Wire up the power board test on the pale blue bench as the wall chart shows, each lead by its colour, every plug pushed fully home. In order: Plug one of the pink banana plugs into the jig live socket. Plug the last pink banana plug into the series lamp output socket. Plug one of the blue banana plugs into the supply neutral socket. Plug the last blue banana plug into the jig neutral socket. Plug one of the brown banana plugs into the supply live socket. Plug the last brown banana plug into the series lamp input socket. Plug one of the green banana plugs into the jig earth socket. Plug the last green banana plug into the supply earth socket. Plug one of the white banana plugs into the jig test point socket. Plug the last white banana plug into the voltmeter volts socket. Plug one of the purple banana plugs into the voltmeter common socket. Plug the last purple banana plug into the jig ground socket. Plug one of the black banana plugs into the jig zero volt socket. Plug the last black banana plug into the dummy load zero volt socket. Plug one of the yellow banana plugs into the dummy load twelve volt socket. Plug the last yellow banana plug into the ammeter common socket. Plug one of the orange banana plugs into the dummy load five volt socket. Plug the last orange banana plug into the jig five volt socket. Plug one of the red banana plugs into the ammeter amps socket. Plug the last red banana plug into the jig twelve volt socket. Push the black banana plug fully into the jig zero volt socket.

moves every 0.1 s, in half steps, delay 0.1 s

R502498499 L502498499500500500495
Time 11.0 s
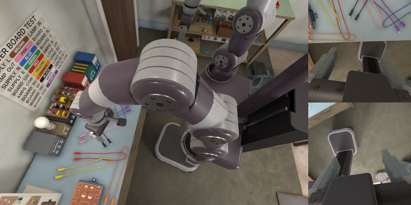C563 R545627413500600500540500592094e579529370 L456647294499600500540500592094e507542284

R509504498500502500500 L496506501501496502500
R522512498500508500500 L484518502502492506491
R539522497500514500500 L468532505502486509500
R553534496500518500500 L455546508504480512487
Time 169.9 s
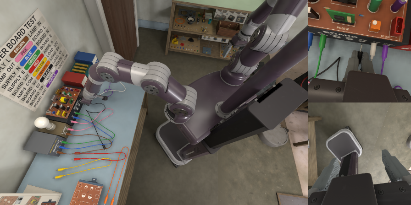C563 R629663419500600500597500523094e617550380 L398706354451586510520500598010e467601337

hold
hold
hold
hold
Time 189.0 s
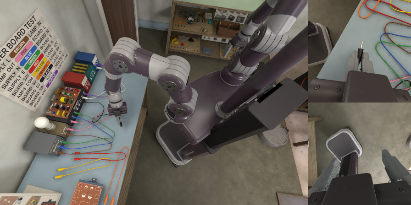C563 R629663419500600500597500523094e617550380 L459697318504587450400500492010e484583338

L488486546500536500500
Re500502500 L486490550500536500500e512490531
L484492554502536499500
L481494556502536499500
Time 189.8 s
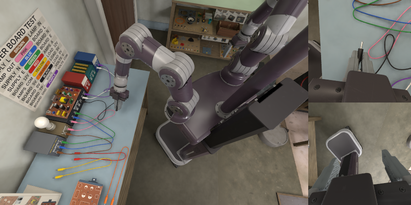C563 R629663419500600500597500523094e617550380 L451693344475587457413500550010e491581351

L477500567500536500500
L473500570503536500500
L475500571503536500500
L475502571500538500500
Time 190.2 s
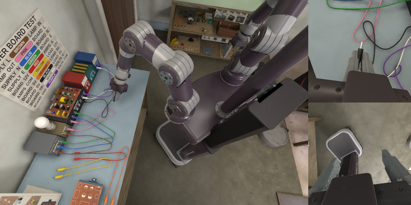C563 R629663419500600500597500523094e617550380 L446693357465587464428500569010e492583357

L473502572500538500500
L473502572503536500500
L472502571503536500500
L471502569501538502500
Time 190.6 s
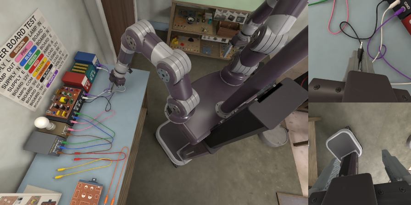C563 R629663420500600500597500523094e617550380 L440694376456587476453500588010e493587362

L471504569500538500500
L468504572502536499500
L465504569503536500500
L464506567503538500500
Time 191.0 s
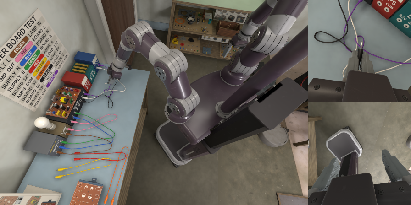C563 R629663420500600500597500523094e617550380 L432696392451587489479501598010e491591366

L458508566503538500500
L447512562501536502500
L439518558501536502500
L437526553503532500500
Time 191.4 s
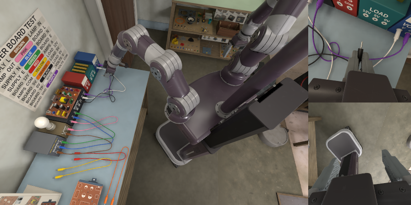C563 R629663420500600500597500523094e617550380 L422699406450587503508501600010e485600370

L441532542503524500500
L456532525503514500500
L473526508501506502500
L488514502
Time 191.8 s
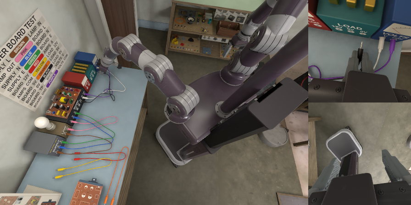C563 R629663420500600500597500523094e617550379 L412706413451587509520501598010e479611371

hold
hold
hold
L500498497
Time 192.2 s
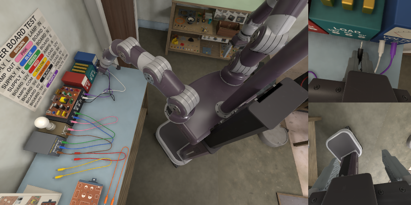C563 R629663419500600500597500523094e617550379 L411707413451586510520500598010e479612371

hold
L500498497
L499496496
hold
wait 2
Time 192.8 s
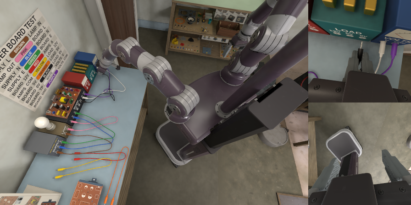C563 R629663419500600500597500523094e617550379 L411707412451586510520500598010e479612371

L500498500
L496498501
L493498501
L492498499
L490498500
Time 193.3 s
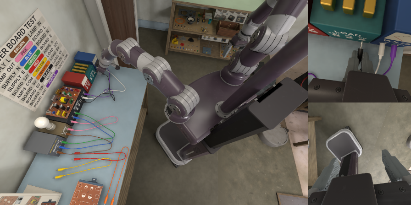C563 R629663419500600500597500523094e617550379 L409707413451587509520500598010e478613371

L490498500
L490498500
L487496503
L487496503
